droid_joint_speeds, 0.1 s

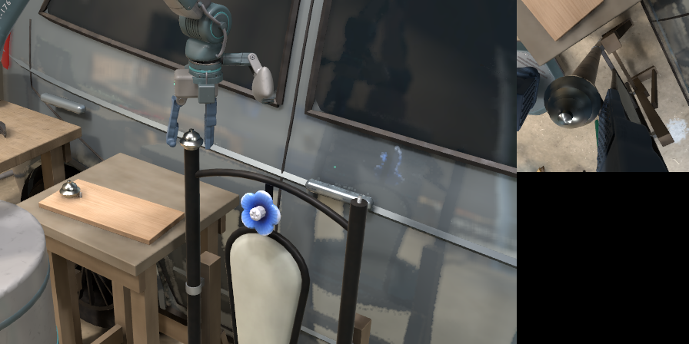R joints 32 38 98 0 45 130, 513 -301 991, -1 1 -100, 31 -95 -1, 58. Torso joints 261. Base. Camera -802 -616 1623, 88 14 -46, 17 -99 3

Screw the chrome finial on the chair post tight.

[-0.10, 0.03, -0.07, -0.02, 0.04, -2.13, 0.36, 0.000, 0.000, 0.000, 0.00]
